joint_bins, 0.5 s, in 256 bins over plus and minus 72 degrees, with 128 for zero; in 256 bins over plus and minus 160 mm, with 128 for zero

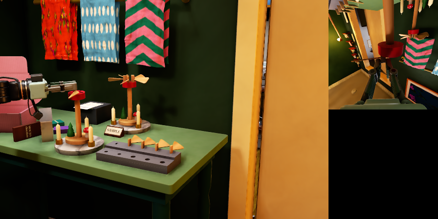R joints -10 85 16 16 -97 -52 -78, 701 -67 230, 74 -67 3, 66 74 7, 12. Torso joints 623. Base. Camera -168 -880 426, 86 45 -24, 47 -88 0

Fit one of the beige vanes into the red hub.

127 130 129 129 132 126 118 18 128 128 128 128
